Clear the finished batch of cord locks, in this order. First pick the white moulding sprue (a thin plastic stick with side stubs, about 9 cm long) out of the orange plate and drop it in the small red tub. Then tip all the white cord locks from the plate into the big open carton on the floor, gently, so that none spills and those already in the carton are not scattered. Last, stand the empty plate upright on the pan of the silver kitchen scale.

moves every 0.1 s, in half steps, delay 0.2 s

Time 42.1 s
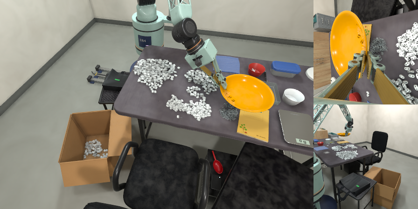C551 R583659412563572472435569531005e503522525

R636516466
R635522467494500494500
R634528465
R633532463
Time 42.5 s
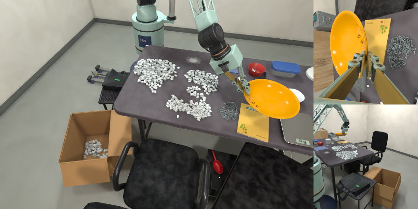C551 R615664405563573472434569531005e524538519

R627534464
R620532468
R602526473
R580520479
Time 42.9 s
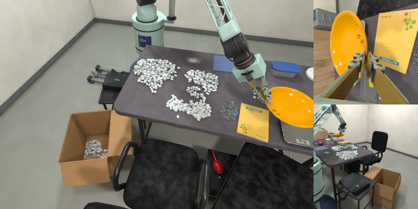C551 R641672398563573472434569531005e540556515

R556512485
R535506490
R518502495
hold
